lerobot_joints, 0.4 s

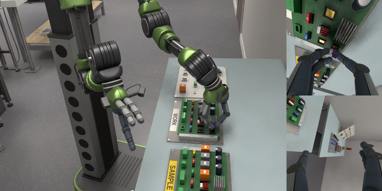R joints 44 6 129 1 -109 -1, 460 -582 257, 67 -62 -41, 30 -28 91, 126, tips 0 -75 146, 12 74 147, -12 74 147. L joints -44 44 46 -32 -71 -95, 603 -235 60, 3 -24 -97, 86 50 -10, 13, tips 0 15 145, 12 -19 147, -12 -11 144. Torso joints 693. Base. Camera 775 -1138 787, -37 75 -54, 91 40 -8
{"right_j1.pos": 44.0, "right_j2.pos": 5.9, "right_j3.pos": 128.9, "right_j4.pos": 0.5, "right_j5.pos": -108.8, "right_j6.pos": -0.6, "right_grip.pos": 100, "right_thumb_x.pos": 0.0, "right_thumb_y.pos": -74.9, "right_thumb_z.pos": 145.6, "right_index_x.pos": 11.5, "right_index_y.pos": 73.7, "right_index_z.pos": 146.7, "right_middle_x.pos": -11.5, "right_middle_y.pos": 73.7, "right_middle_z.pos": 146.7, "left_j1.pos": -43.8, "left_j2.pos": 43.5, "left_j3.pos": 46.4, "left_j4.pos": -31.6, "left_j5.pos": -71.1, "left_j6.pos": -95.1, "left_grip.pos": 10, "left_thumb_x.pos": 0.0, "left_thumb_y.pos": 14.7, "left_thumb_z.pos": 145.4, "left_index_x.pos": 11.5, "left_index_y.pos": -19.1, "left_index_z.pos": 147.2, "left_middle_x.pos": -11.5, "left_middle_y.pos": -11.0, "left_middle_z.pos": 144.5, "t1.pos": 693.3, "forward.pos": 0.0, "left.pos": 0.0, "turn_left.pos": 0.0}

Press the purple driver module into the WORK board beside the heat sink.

{"right_j1.pos": 44.0, "right_j2.pos": 5.9, "right_j3.pos": 128.9, "right_j4.pos": 0.6, "right_j5.pos": -108.8, "right_j6.pos": -0.6, "right_grip.pos": 100, "right_thumb_x.pos": 0.0, "right_thumb_y.pos": -74.8, "right_thumb_z.pos": 145.6, "right_index_x.pos": 11.5, "right_index_y.pos": 73.6, "right_index_z.pos": 146.8, "right_middle_x.pos": -11.5, "right_middle_y.pos": 73.6, "right_middle_z.pos": 146.8, "left_j1.pos": -43.3, "left_j2.pos": 45.7, "left_j3.pos": 41.2, "left_j4.pos": -30.8, "left_j5.pos": -69.9, "left_j6.pos": -93.8, "left_grip.pos": 0, "left_thumb_x.pos": 0.0, "left_thumb_y.pos": 3.7, "left_thumb_z.pos": 141.4, "left_index_x.pos": 11.5, "left_index_y.pos": -3.0, "left_index_z.pos": 141.2, "left_middle_x.pos": -11.5, "left_middle_y.pos": -6.6, "left_middle_z.pos": 143.3, "t1.pos": 693.2, "forward.pos": 0.0, "left.pos": 0.0, "turn_left.pos": 0.0}
